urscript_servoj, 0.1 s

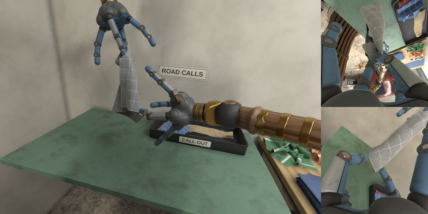R joints 83 58 -126 123 126 -22 4, 492 -21 259, 24 95 -17, 97 -25 0, 51, tips 0 -36 179, 145 0 158, 0 35 179, -146 0 158. L joints 52 88 -82 117 111 -82 -104, 552 107 450, -17 -39 -91, 96 14 -24, 0, tips 0 10 182, 115 0 177, 0 -8 183, -115 0 177. Torso joints 478. Base. Camera -42 -196 485, 90 22 -36, 26 -96 6
servoj([1.4497, 1.0078, -2.2056, 2.1395, 2.1956, -0.3795, 0.0702]) # right
rq_move(188) # right
set_thumb([0.000, -0.036, 0.179]) # right
set_index([0.145, 0.000, 0.158]) # right
set_middle([0.000, 0.035, 0.179]) # right
set_ring([-0.146, 0.000, 0.158]) # right
servoj([0.9121, 1.5381, -1.4232, 2.0498, 1.9319, -1.4256, -1.8188]) # left
rq_move(255) # left
set_thumb([0.000, 0.010, 0.182]) # left
set_index([0.115, 0.000, 0.177]) # left
set_middle([0.000, -0.008, 0.183]) # left
set_ring([-0.115, 0.000, 0.177]) # left
set_torso([0.478])
set_base([0.000, 0.000, 0.0000])

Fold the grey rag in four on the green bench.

servoj([1.4658, 1.0328, -2.2878, 2.2080, 2.1345, -0.1892, 0.1175]) # right
rq_move(187) # right
set_index([0.147, 0.000, 0.158]) # right
set_middle([0.000, 0.036, 0.179]) # right
servoj([0.9112, 1.5390, -1.4221, 2.0484, 1.9331, -1.4267, -1.8192]) # left
set_thumb([0.000, -0.008, 0.172]) # left
set_index([0.116, 0.000, 0.177]) # left
set_middle([0.000, 0.016, 0.170]) # left
set_ring([-0.116, 0.000, 0.177]) # left
set_torso([0.477])
set_base([0.000, 0.000, 0.0003])
